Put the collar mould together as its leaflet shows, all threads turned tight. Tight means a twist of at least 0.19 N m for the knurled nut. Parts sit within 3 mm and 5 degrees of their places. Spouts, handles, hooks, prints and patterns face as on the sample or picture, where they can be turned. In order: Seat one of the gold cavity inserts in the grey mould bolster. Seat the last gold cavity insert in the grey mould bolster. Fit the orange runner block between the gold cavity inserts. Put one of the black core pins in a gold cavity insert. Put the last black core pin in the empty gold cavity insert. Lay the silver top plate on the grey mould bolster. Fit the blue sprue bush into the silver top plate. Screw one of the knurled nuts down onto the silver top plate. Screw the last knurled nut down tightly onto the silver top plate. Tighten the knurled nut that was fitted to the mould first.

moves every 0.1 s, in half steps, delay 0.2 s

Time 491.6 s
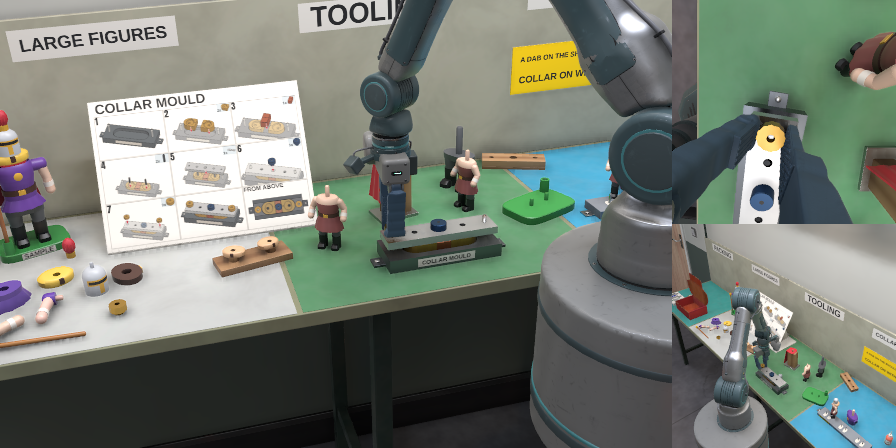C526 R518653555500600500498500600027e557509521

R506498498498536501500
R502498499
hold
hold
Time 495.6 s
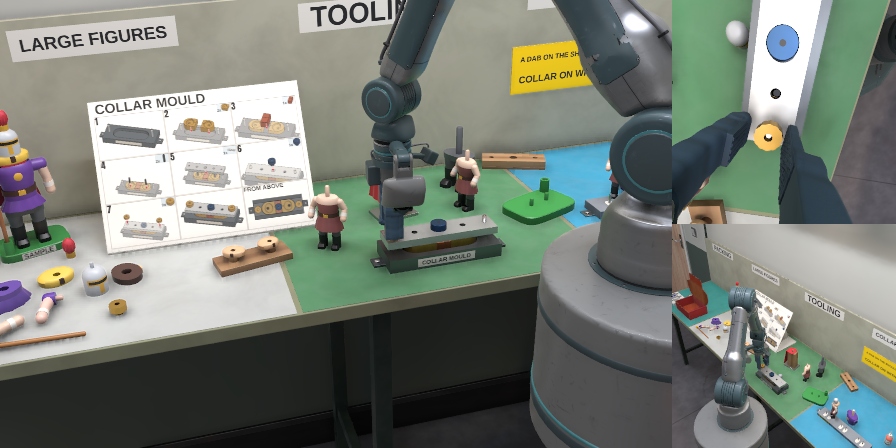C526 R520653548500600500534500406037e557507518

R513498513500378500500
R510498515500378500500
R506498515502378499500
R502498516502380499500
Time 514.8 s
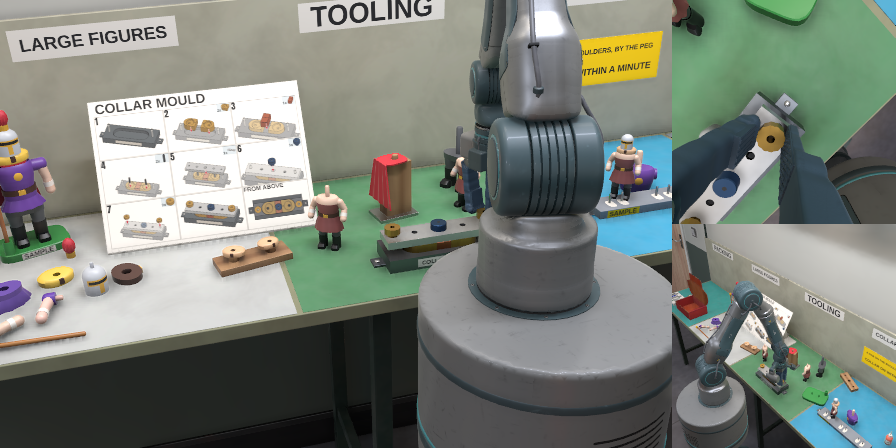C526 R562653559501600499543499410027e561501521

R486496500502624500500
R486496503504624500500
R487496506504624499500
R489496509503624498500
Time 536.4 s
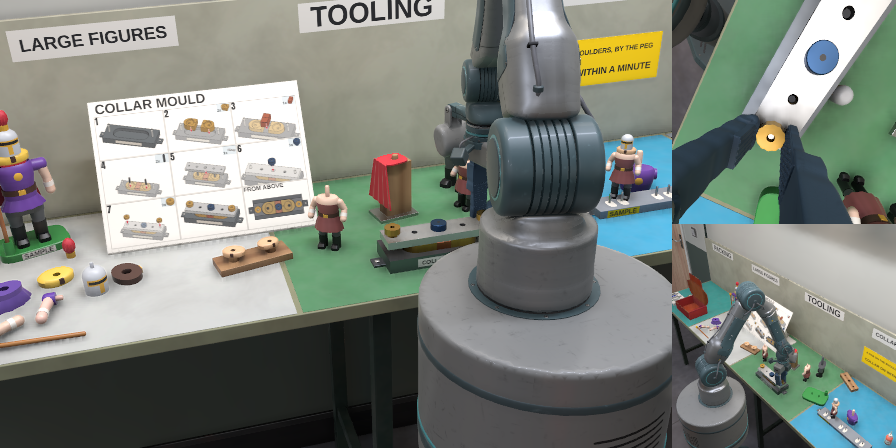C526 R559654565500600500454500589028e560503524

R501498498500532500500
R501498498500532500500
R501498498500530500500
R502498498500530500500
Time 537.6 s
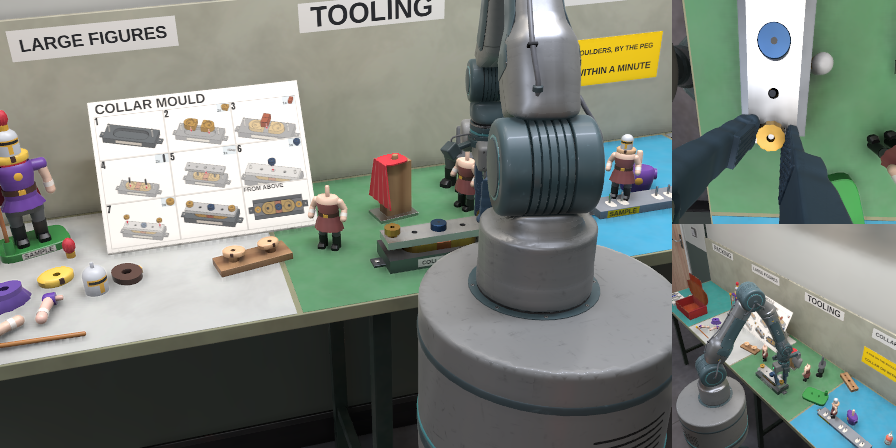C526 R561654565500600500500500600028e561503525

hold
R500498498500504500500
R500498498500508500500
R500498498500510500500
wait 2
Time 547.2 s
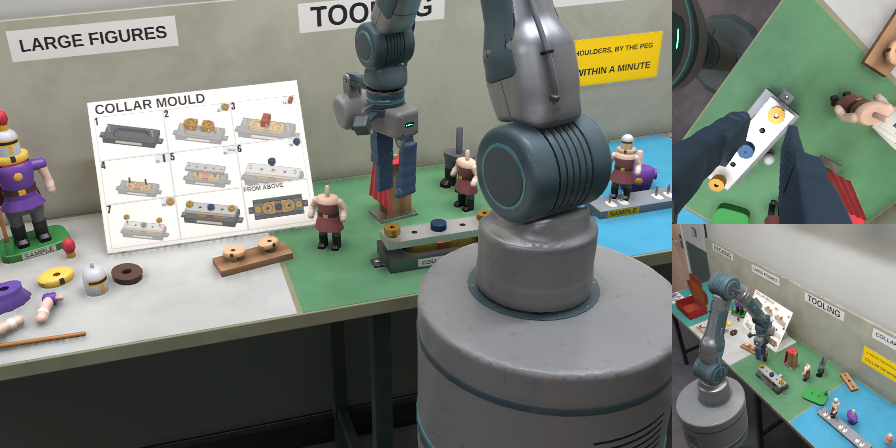C526 R516633554500600500439500579038e543494502

hold
hold
hold
hold
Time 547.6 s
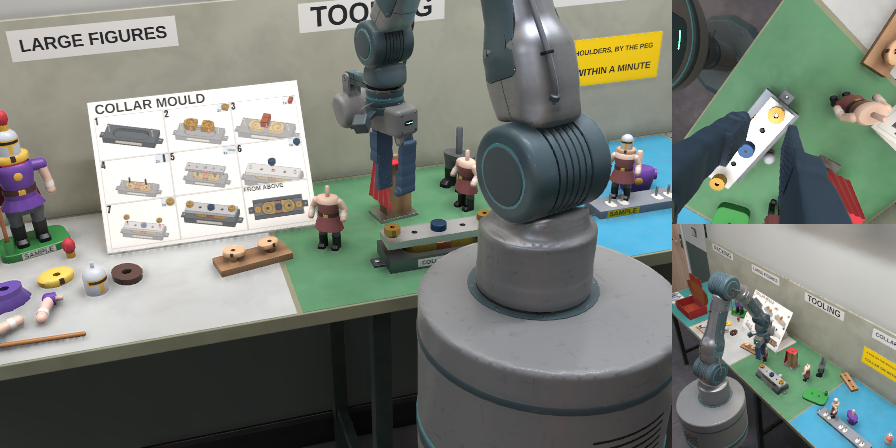C526 R516632554500600500439500579038e543493502

hold
hold
hold
hold
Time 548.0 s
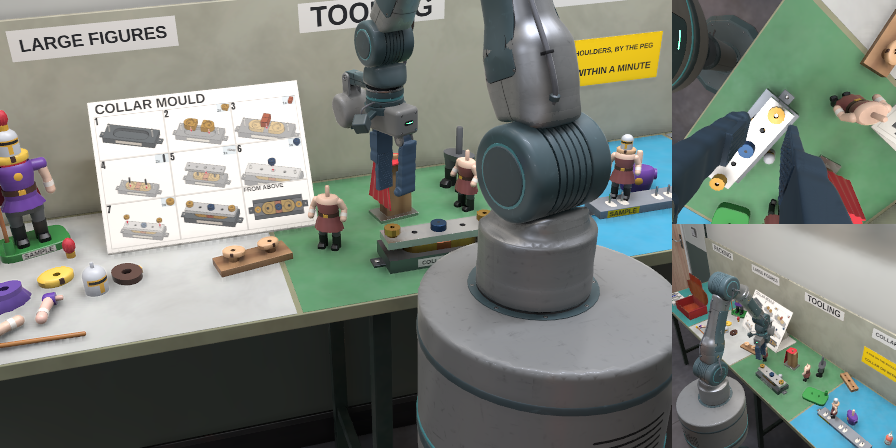C526 R516632554500600500439500579038e543493502

done
